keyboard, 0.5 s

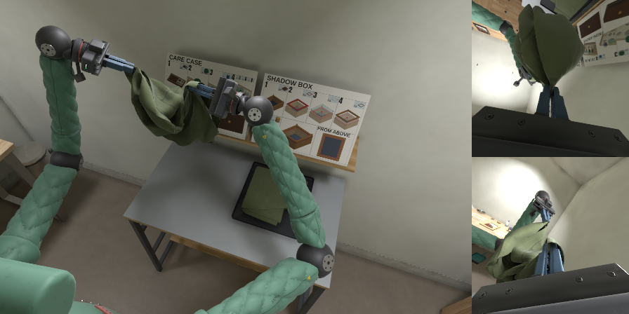R -122 552 734, -91 -11 39, 34 -72 60, 2. L -321 524 791, 92 39 1, -1 0 100, 5. Base. Camera 2101, 0 77 64, 100 -1 0

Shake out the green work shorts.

R> a12 r29 w5 i8 e1 l11 x2 L> a11 f23 w4 l1 x1
